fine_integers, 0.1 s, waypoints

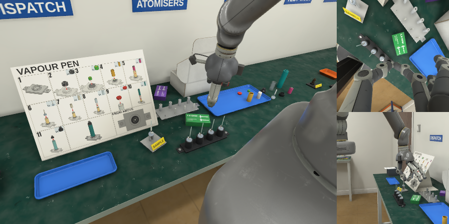R 422 -277 959, 8 -7 -99, 47 -88 10, 1, tips 0 -13 175, 30 110 167, 0 11 178, -30 110 168. Camera 111 259 1354, 55 -56 -61, -68 -73 6
42213,-27676,95851,29627,7444,918,69,0,-1343,17549,3034,10995,16750,0,1057,17820,-3034,11006,16773

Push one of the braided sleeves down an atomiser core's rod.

37290,-29639,95320,29908,6203,844,0,0,-1070,17433,3034,11006,16739,0,630,17639,-3034,11014,16766
